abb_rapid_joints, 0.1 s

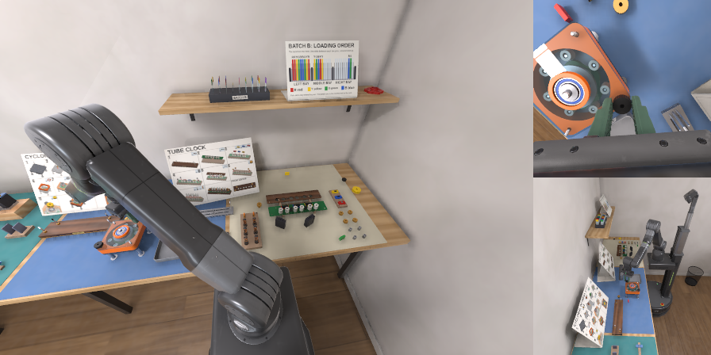R joints -57 50 72 0 58 -5, 432 448 112, 1 0 -100, 88 -47 1, 25. Torso joints 495. Base. Head -9 41. Camera -86 -10 723, 74 -11 -66, -15 -99 0
MoveAbsJ [-56.8,49.8,72.2,-0.4,57.5,-5.2], vmax, fine, tool0;
g_MoveTo 25.1;
Set_torso [495.4];
Set_base [0.0,0.0,0.0];
Set_head [-8.5,41.4];

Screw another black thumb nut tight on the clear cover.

MoveAbsJ [-56.9,49.8,72.1,-0.6,57.8,15.0], vmax, fine, tool0;
g_MoveTo 18.7;
Set_base [0.0,-0.2,0.0];
